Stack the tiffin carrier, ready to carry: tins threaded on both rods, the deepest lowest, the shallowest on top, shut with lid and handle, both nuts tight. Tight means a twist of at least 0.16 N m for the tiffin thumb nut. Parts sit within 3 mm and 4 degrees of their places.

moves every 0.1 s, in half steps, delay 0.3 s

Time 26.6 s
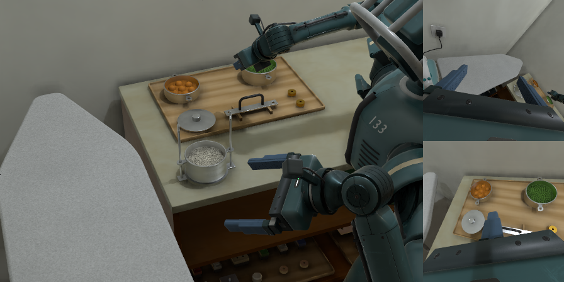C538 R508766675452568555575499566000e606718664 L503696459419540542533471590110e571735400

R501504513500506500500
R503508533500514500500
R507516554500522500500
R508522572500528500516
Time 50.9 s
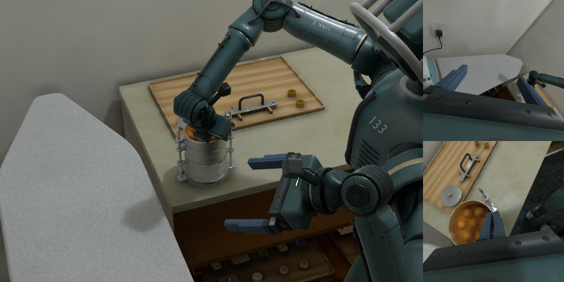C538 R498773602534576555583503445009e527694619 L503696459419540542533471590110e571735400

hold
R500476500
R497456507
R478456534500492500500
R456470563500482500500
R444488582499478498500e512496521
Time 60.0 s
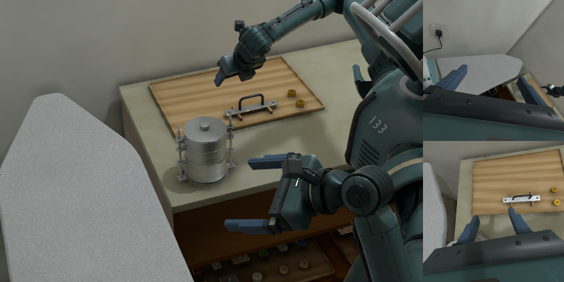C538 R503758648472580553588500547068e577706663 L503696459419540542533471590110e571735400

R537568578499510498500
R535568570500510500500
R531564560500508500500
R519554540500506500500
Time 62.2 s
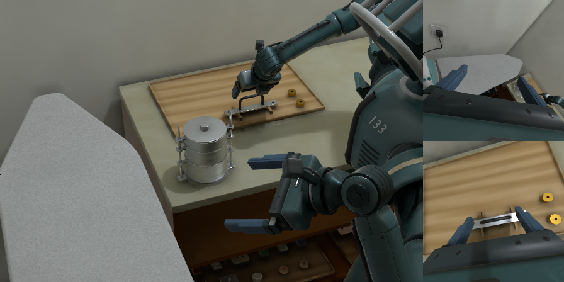C538 R518792678481580556594499534092e597718665 L503696459419540542533471590110e571735400

R500512500
hold
hold
R500500500500500500460
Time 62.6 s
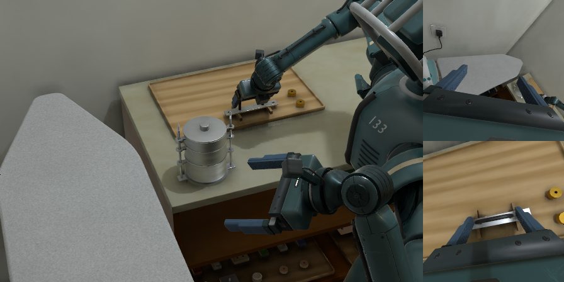C538 R518798678481580556594499534092e593717665 L503696459419540542533471590110e571735400

R500500500500500500460
R500500500500500500460
R500500500500500500460
R500500500500500500490
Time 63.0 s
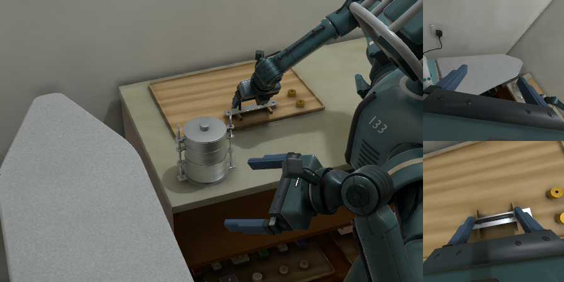C538 R518798678481580556594499534085e592717665 L503696459419540542533471590110e571735400

R500500500500500500490
R500500500500500500490
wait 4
R500476500
R499448494
R490426476
R483414456
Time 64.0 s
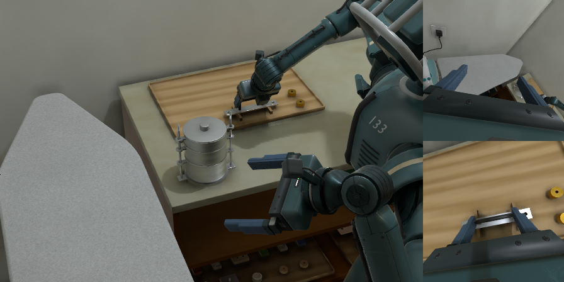C538 R518798678481580556594499534078e592717665 L503696459419540542533471590110e571735400

R476408444
R473408439
R472410437
R474412436
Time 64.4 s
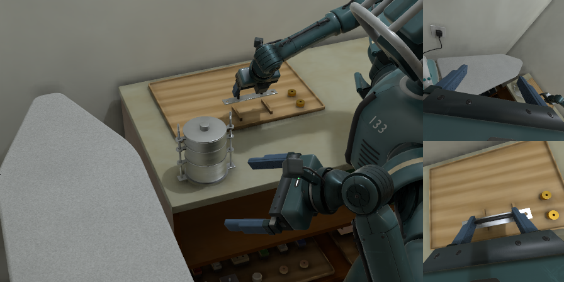C538 R516784673481580556594499534078e595717665 L503696459419540542533472590110e571735400

R470420430
R466432420500498500500
R463450410
R460468405
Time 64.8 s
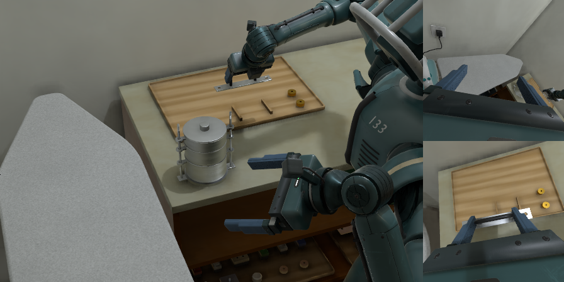C538 R511764660481580556594499534078e587713665 L503696459419540542533472590110e571735400

R459484399
R457494397
R457500397
R456500396498498501500e408466431
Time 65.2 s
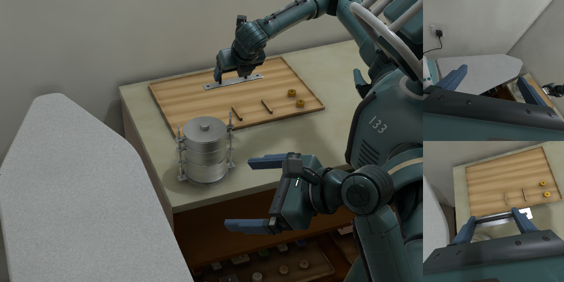C538 R503753641480580556594499535078e569706661 L503696459419540542533472590110e571735400

R460500398e421450426
R464502408e433456426
R475516438e452486447
R487526470e475504473
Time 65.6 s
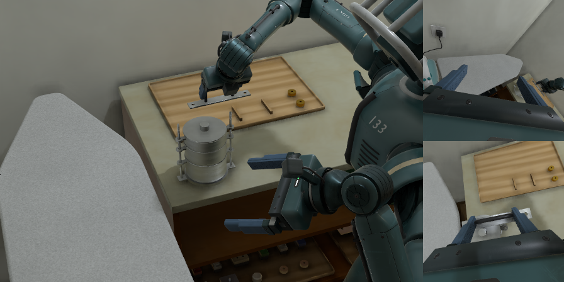C538 R494752618480580556594499535078e548700648 L503696459419540542533472590110e571735400

R496520489
hold
hold
hold
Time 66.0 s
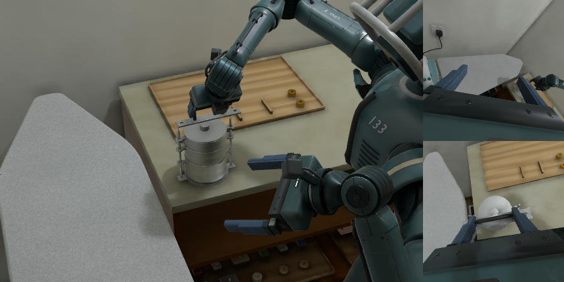C538 R488755604479580556594500535078e537695637 L503696459419540542533471590110e571735400

hold
hold
hold
R501500502
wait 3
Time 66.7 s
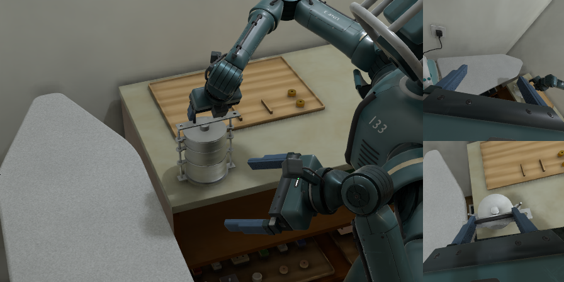C538 R488756603479580556594500535078e537696636 L503696459419540542533471590110e571735400

R499500503
R497500507
R496500509
R495500512
R495498512
R496498509
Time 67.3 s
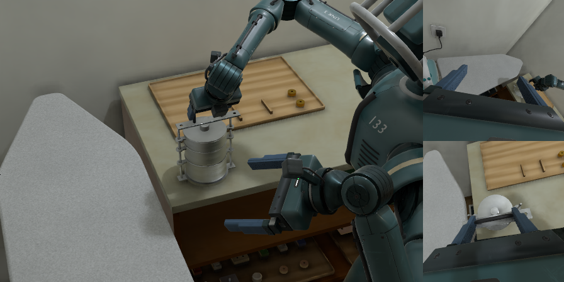C538 R488756604479580556594500535078e537696637 L503696459419540542533471590110e571735400

R496500509
R495500512
R495500512
R496500509
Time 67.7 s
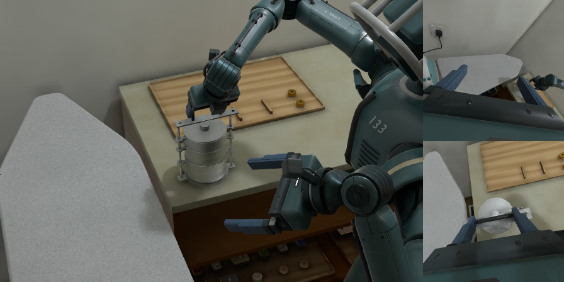C538 R487756607479580556594500535078e538696638 L503696459419540542533471590110e571735400

R497504507
R497508507502498499500
R499510505
R499508505500500500500
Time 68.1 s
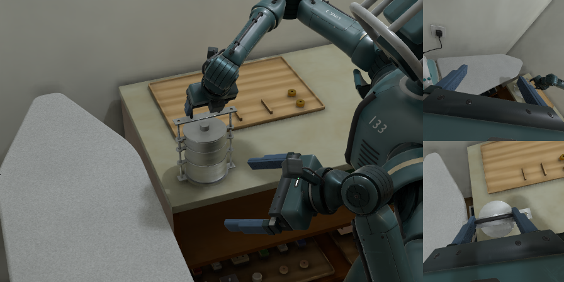C538 R486756609479580556594500535078e539696639 L503696459419540542533471590110e571735400

R499508503
R500510500
R500512500
R500512500
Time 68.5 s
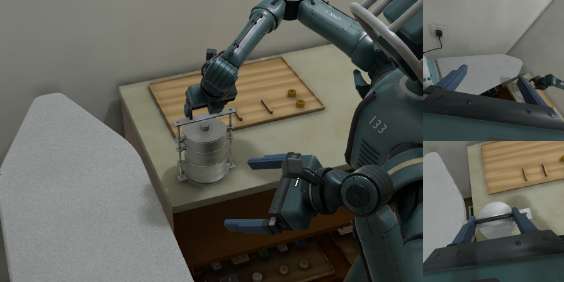C538 R485758610479580556593499536078e540697640 L503696459419540542533471590110e571735400

R500512500
R500510500
R500510500
R500510500
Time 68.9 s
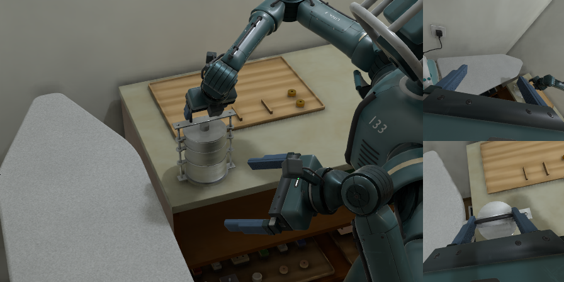C538 R485760610479580556593499536078e539699640 L503696459419540542533471590110e571735400

R500510500
R502508499
hold
hold
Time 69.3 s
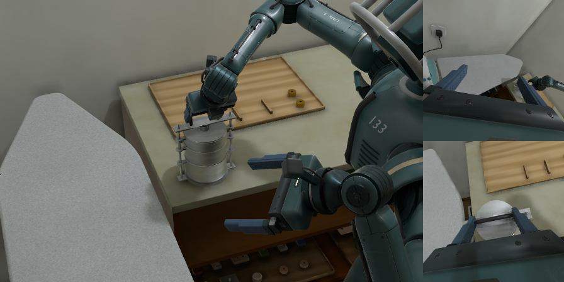C538 R485763611479580556593500536078e539700640 L503696459419540542533471590110e571735400

R500500500
hold
hold
hold
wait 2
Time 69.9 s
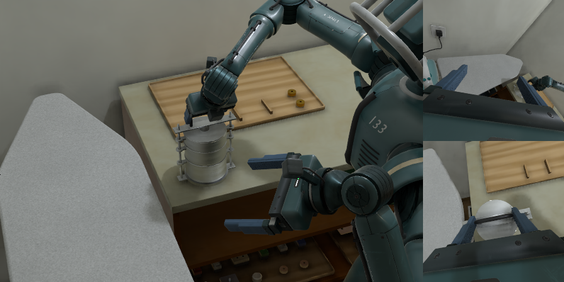C538 R485763610479580556593499536078e539700640 L503696459419540542533471590110e571735400

R500500500500500500514
R500500500500500500508
hold
hold
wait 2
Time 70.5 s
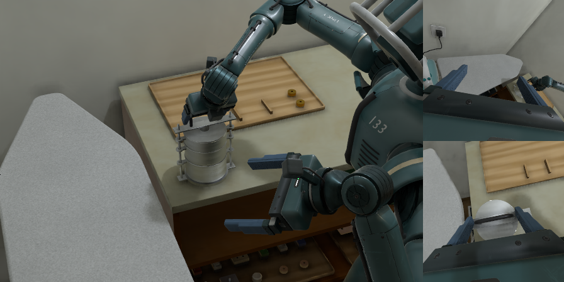C538 R485763610479580556593500536086e539700640 L503696459419540542533471590110e571735400

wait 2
R500488500
R500466500
R504450511
R513448530500498500500
R524460556500494500500
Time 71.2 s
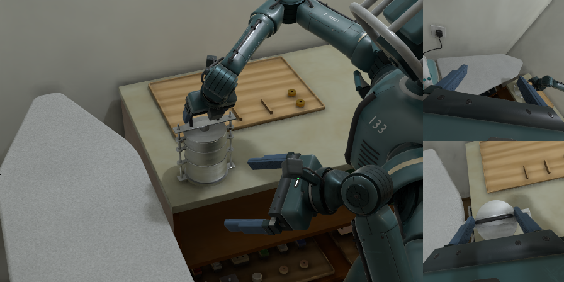C538 R485762610479580556593499536086e539700640 L503696459419540542533471590110e571735400

R534480580500492500500
R540496595500492500460
R543502596503492501460e593520559
R546502593503492501460e602522554
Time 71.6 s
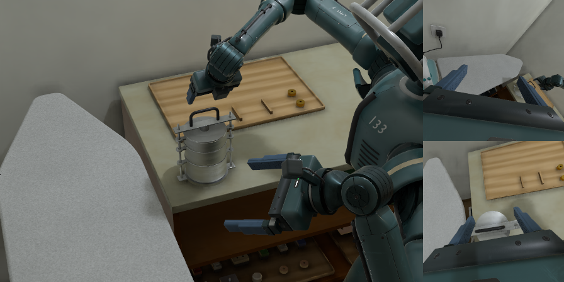C538 R489752619477580555592500539086e546697646 L503696459419540542533471590110e571735400

R550500589501492502500
R557500587500492500500
R561500583502492499500
R566502579503492501460
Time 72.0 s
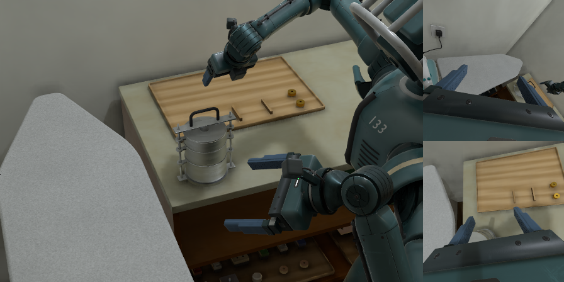C538 R499752640474580554590500544086e567701659 L503696459419540542533471590110e571735400

R570508575503492501467
R573522568500492500500
R574536561500492500500
R573550552502492499500e609566468
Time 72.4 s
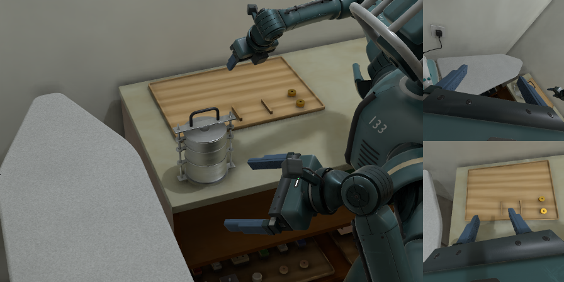C538 R512752658470579553586499550059e591713665 L503696459419540542533471590110e571735400

R570560544503494501500e601558459
R566568537501494502500e592544452
R565572536500494500500e586532449
R566574537500494500500e581526445
